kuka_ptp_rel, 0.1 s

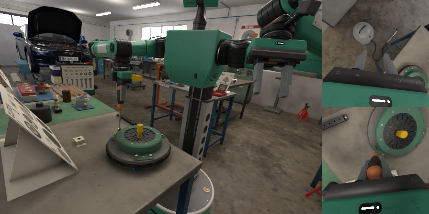R joints 82 31 -84 109 -96 94 -90, 523 -83 237, 0 -1 -100, 22 98 -1, 29. L joints 64 81 -45 126 71 -97 -116, 502 456 384, 43 21 -88, 42 -91 0, 45. Torso joints 731. Base. Camera 948 489 445, -74 -59 -33, -64 76 9

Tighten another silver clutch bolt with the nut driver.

R: PTP_REL {A1 -0.23, A2 -0.39, A3 0.27, A4 -0.20, A5 -0.25, A6 0.60, A7 11.20}
R: GRIP(0.3)
